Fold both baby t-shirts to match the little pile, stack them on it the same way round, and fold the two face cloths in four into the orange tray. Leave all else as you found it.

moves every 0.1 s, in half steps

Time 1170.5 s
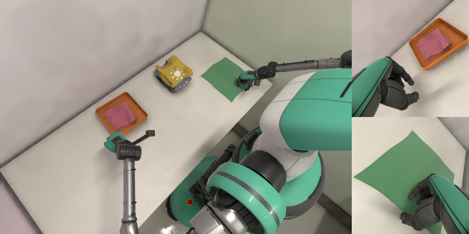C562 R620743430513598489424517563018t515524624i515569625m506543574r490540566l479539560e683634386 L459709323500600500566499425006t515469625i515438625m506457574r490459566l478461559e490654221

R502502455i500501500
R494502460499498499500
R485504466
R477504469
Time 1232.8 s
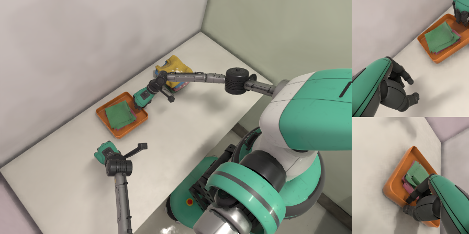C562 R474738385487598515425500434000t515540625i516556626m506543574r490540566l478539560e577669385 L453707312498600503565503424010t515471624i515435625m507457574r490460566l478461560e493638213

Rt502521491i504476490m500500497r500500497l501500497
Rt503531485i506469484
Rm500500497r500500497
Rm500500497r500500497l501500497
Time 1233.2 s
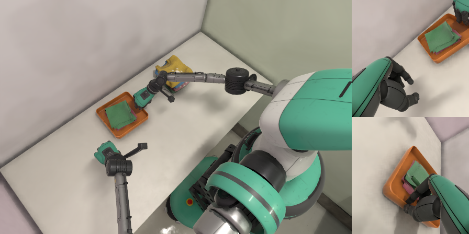C562 R474738385487598515425500434000t515541624i517553625m506544571r490540563l479539557e577669385 L453707312498600503565503424010t515471624i515435625m507457574r490460566l478461560e493638213

Rm500500497
Rt504530485m500500497r500500497
Rm500500497r500500497l500500498
hold
Rm500500497r500501498l500501498
hold
Rm500500497r500501498
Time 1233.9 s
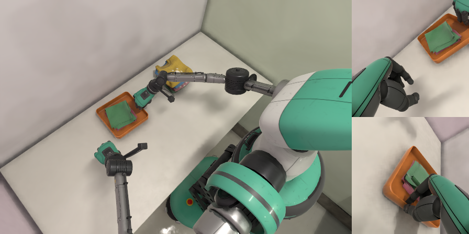C562 R474738385486598515425500434000t515541624i517553625m506544565r490541558l479540552e577669385 L453707312498600503565503424010t515471624i515435625m507457574r490460566l478461560e493638213

hold
Rm500501498r499501499l500501499
R504498499e504494510
R510498493
R518500490r500502499l500501499 L500498500
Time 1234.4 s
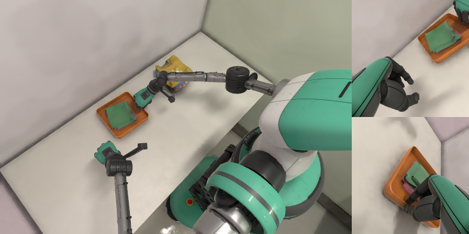C562 R475738385487598515425500434000t515541624i517553625m506545563r490541557l479541551e578669387 L453707312498600503565503424010t515471624i515435625m507457574r490460566l478461560e493638213

R525500483500498500500
R531500480
R535500475
R536500477
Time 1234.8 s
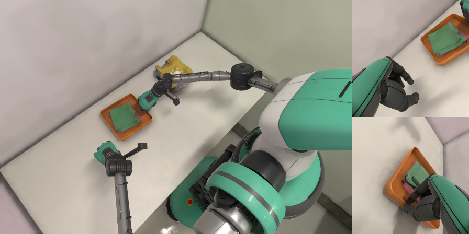C562 R481738381486598515425500433000t516541624i517553625m506545563r490543556l478542551e585670393 L453707312498600503565503424010t515471624i515435625m507457574r490460566l478461560e493638213

R538500478500498500500
R539500477
R539500477500498500500
R538500478
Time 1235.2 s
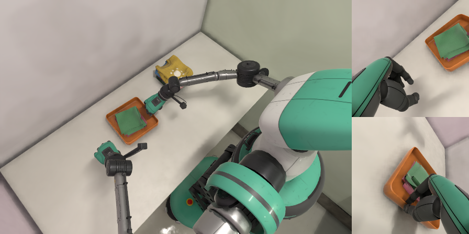C562 R489738377486598516426500433000t516541624i517553625m506545563r490543556l478542551e593671398 L453707312498600503565503424010t515471624i515435625m507457574r490460566l478461560e493638213

R536500480e531494519
R539500480
R541500481
R541500481499498499500
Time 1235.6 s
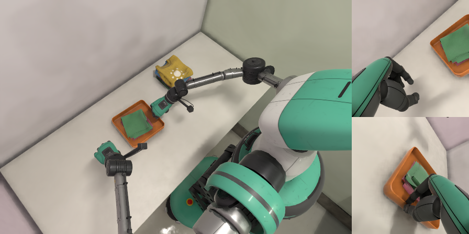C562 R497738373485598516426500433000t515541624i517553625m506545563r490543556l478542551e600670401 L453707312498600503565503424010t515471624i515435625m507457574r490460566l478461560e493638213

R539500482
R541500481500498500500
R542500482
R542500482
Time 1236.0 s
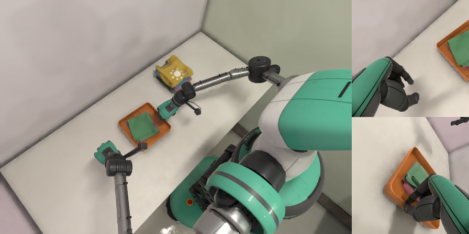C562 R506738369485598515427499432000t516541624i517553625m506545563r490543556l478542551e607670404 L453707312498600503565503424010t515471624i515435625m507457574r490460566l478461560e493638213

R542500485500498497500
R541500487
R542500488
R542500488500498500500
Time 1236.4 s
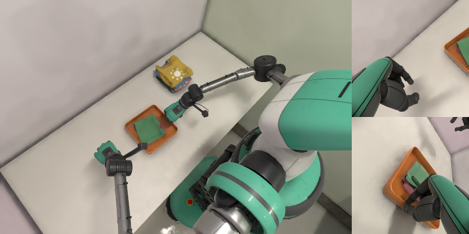C562 R514738367486598515427500431000t516541624i517553625m506545563r490543556l478542551e614670406 L453707312498600503565503424010t515471624i515435625m507457574r490460566l478461560e493638213

R542500491
R542500494
R542500494
R544500495
